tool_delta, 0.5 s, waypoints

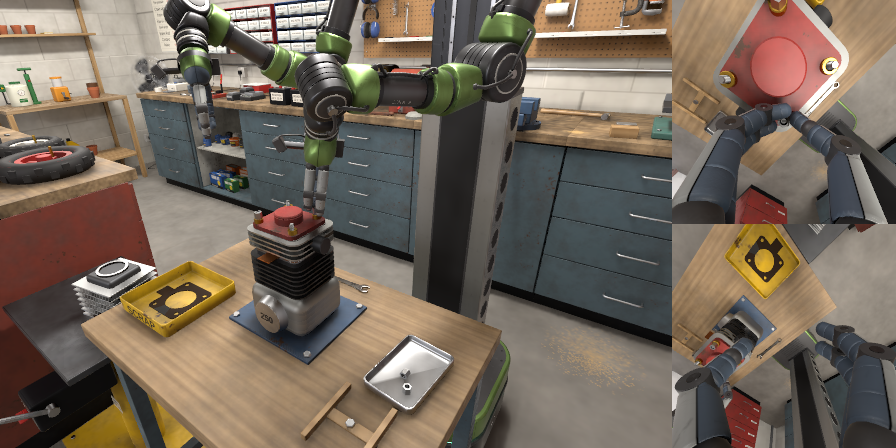R -282 164 833, 0 100 0, -28 0 96, 70, tips 0 -45 145, 12 43 147, -12 43 146. L -51 293 687, -15 99 0, 4 0 100, 5, tips 0 14 146, 12 -1 142, -12 -15 146. Base. Camera 549, -2 44 90, 100 4 0

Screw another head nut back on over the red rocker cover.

R499500500500500500501t500500500i500500500m500500500 L503498500513491379514t500505499i500485504m500497501 B500500500
